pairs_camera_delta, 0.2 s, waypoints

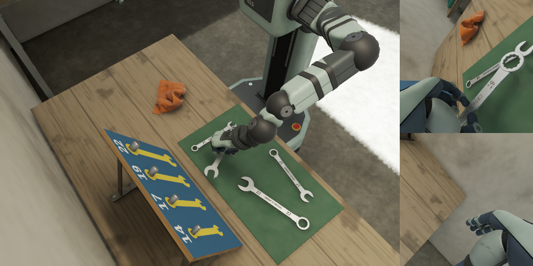R -220 -454 1099, 5 52 85, -81 52 -27, 81, tips 13 -10 103, 18 89 104, 3 90 105, -11 90 102. L 66 58 982, -2 62 78, 90 36 -26, 6, tips 15 -26 90, 16 -52 92, 5 -37 56, -8 -32 49. Base. Camera 918, -4 -52 -85

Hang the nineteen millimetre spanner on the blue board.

R: position x=+0 y=+0 z=+0 | L: position x=-10 y=+3 z=-13 rotation rx=-1.6 ry=-13.1 rz=-8.2 grip=-6 thumb thumb_x=+0 thumb_y=-9 thumb_z=-4 index index_x=+1 index_y=+9 index_z=-5 middle middle_x=+0 middle_y=+0 middle_z=+0 ring ring_x=+0 ring_y=+0 ring_z=+1 | base forward=+0 left=+0 turn_left=+0.0
